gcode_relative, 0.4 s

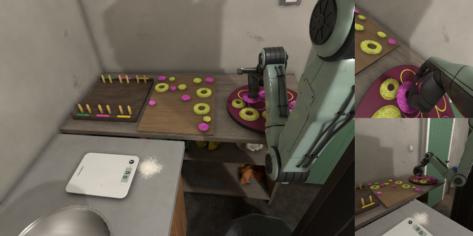R 180 -455 61, 1 0 -100, 11 -99 0, 7, tips 22 37 129, 24 72 130, 8 54 76, -13 52 68. Base. Camera 251 389 642, 24 -72 -66, -97 -25 -8

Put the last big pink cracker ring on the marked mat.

G91 G1 X-26.0 Y-4.2 Z-24.6 A0.0 B0.0 C0.0 S0.0
